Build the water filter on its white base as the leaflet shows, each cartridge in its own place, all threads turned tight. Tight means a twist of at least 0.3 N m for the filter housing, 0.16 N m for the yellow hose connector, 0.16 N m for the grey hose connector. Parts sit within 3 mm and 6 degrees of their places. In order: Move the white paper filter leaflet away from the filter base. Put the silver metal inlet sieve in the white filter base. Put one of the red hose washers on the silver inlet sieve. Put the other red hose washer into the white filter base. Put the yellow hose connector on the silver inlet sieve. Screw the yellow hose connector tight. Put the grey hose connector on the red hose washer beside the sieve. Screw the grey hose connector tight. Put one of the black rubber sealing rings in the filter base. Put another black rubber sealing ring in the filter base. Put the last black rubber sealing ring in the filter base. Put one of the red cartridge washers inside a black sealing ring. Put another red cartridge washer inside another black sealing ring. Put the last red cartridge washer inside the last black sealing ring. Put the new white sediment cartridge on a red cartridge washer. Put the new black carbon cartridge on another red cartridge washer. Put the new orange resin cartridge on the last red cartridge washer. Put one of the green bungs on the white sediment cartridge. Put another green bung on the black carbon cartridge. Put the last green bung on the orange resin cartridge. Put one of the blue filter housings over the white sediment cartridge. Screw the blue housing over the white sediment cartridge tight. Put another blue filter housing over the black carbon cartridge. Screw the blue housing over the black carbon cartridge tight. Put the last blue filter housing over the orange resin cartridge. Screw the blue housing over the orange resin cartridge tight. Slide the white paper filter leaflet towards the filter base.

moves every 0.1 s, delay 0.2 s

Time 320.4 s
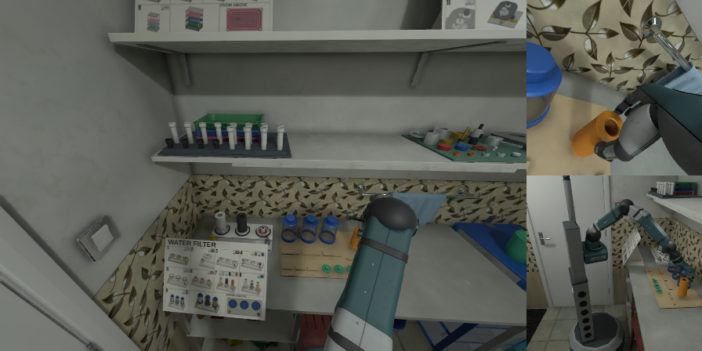C530 R627676409500600500555500583032t515514624i515578625m506545563e574572324

R450480495499493501500
R449482497499492501500
R448482498499492501500
R447483500500491501500
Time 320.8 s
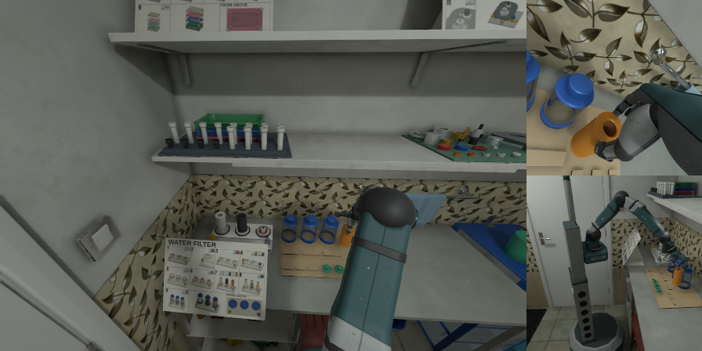C530 R608667406500600500547500588032t515514624i515578625m506545563e564561318

R447483502500491500500
R446484504500490500500
R446485506499490501500
R446485507499490501500
